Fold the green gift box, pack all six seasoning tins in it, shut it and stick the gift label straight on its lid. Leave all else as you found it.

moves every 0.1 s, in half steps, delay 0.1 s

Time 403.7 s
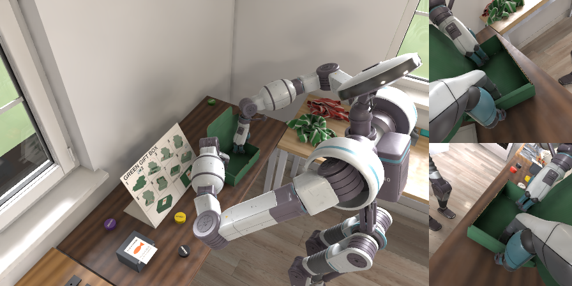C543 R546828591515597521445526421011t521543652i529574654m506575653e653735629 L512829543487597478449475418005t521456652i529432652m506429652e505769424

hold
Rt502519494i500485495m500494498
Lt505476491i499513494
Rt502520493i499484494m500494498 L501506496t502488497i499506498m500503499
R500506500t502522492i499483494m500493498 L501502498t499500500i500500501m500500501
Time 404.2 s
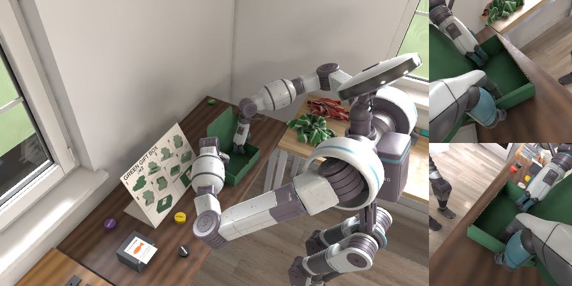C543 R546828591515597521444526421009t522544652i530573654m506574653e653735629 L512829543486597478449474418005t521456652i531432652m506429652e505769424

L501500498t500501500i500499500m500499500
R500506500t503524491i500483493m500493497
L500502500t500500499i500499499m500499499
Rt503525490i499482493 Lt500501500i500499500m500498500
L500490500505502496500t500505500i500494501m500494501
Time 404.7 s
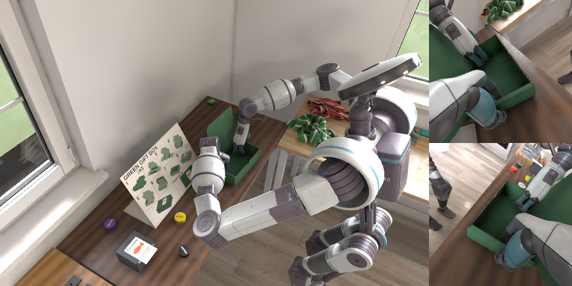C543 R546828591515597521445526421008t522544652i530572654m506573653e653735629 L513829543486596478449474418009t521458652i531430652m506428652e505769424

Rt503527489i499481492m501493497 L498472499511502493500t501511501i500486502m500489502
L497460498516504489500t501515501i499483502m500486502
Rt504528489i500480492m501492497 L497458498517506488500t500510500i499489501
L497450498513504490500t500504500m500495501
L498434499i500499500
